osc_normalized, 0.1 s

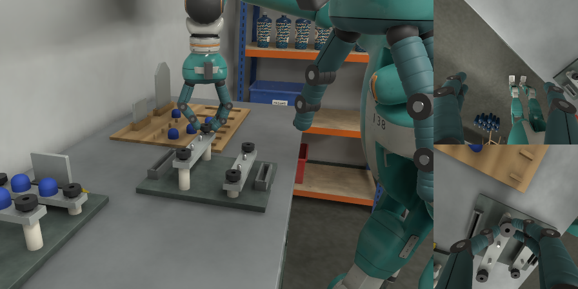R 451 -229 946, -1 -1 -100, -98 22 1, 18, tips 0 -17 145, 12 17 146, -12 19 146. L 507 232 1076, 0 0 -100, 0 -100 0, 126, tips 0 75 145, 12 -74 147, -12 -74 147. Base. Camera 736 435 1180, -40 -84 -36, -91 42 2

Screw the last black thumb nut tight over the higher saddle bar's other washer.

[-0.002, -0.003, 0.005, -0.007, -0.001, -0.343, 0.94, 0.000, 0.010, -0.002, 0.000, -0.009, -0.002, 0.000, -0.007, 0.000, 0.000, 0.000, 0.000, 0.000, 0.000, 0.000, -1.00, 0.000, 0.000, 0.000, 0.000, 0.000, 0.000, 0.000, 0.000, 0.000, 0.000, 0.000, 0.000]
